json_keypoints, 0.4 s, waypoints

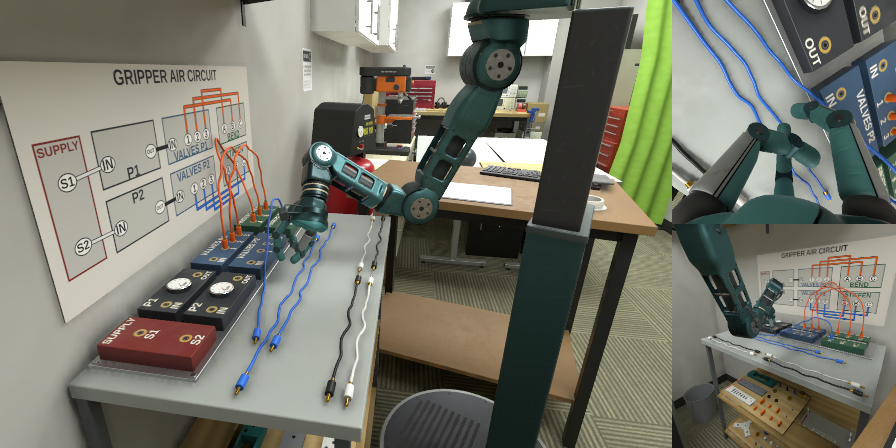R 393 329 938, 31 27 -91, 82 -56 11, 28, tips 0 30 106, 16 9 152, -16 9 152. Base. Camera -162 966 1350, 52 -78 -36, -83 -56 0
{"arm": {"points": [356.4, 297.4, 1047.7, 374.0, 342.6, 935.4, 412.9, 315.8, 940.8], "thumb": [0.0, 29.8, 106.0], "index": [15.9, 9.2, 152.0], "middle": [-15.8, 9.1, 152.4]}, "base": [0.0, 0.0, 0.000]}

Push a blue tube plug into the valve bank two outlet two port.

{"arm": {"points": [363.7, 379.0, 1047.8, 347.3, 435.8, 940.7, 379.9, 403.1, 929.0], "thumb": [0.0, 29.1, 105.4], "index": [16.1, 9.4, 152.1], "middle": [-15.6, 9.2, 152.4]}}
